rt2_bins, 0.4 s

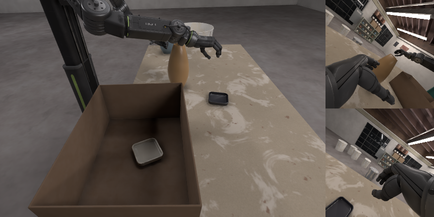R 700 -285 276, 46 13 -88, 89 -4 46, 23, tips 13 22 104, 17 57 106, 3 57 106, -11 58 102, -23 59 92. L 422 73 215, -11 -99 -9, -99 11 2, 81, tips 13 10 103, 18 -89 104, 3 -89 105, -11 -90 102, -24 -88 86. Camera 543 -1051 572, -8 78 -62, 100 7 -4

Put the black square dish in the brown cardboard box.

0 140 150 122 118 141 139 182 128 128 128 128 128 128 128 128 128 128 128 128 128 128 128 128 128 128 128 128 128 0 128 128 128 128 128 128 128 128 128 128 128 128 128 128 128
